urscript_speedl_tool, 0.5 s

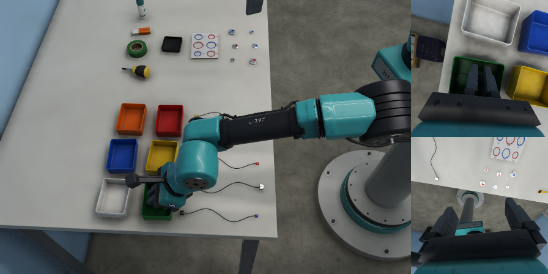R 78 596 806, 0 100 0, -30 0 95, 94. L -151 822 364, -57 82 1, 1 -1 100, 11. Camera 849, -3 84 54, 100 4 0

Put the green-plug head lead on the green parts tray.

speedl(in_tool([0.000, 0.000, 0.000, 0.00, 0.00, 0.00]), a=5) # right
rq_move(0) # right
speedl(in_tool([0.000, 0.000, 0.000, 0.00, 0.00, 0.00]), a=5) # left
rq_move(190) # left
